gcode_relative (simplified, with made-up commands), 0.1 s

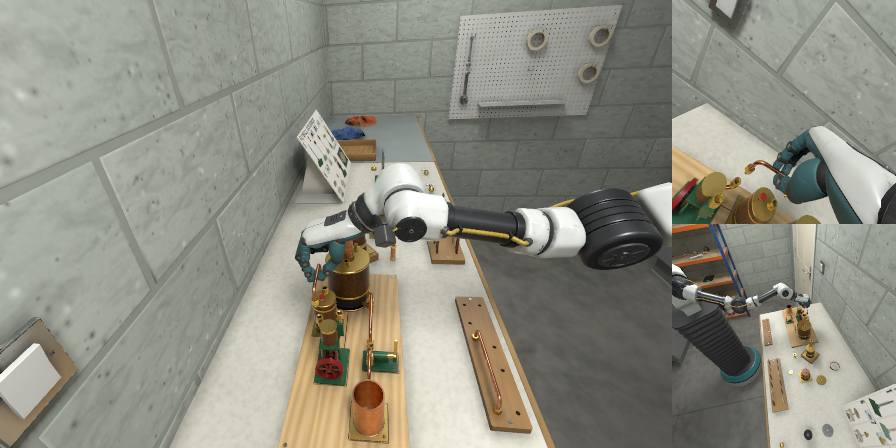R 634 -602 194, 21 -12 -97, 84 -48 24, 2, tips 15 38 124, 24 55 126, 6 55 125, -10 43 56, -22 42 51. Base. Camera 766 -142 592, -31 -80 -52, -92 40 -6

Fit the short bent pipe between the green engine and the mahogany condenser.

G91 G1 X0.0 Y0.0 Z-2.0 A0.0 B0.0 C0.0 S0.0
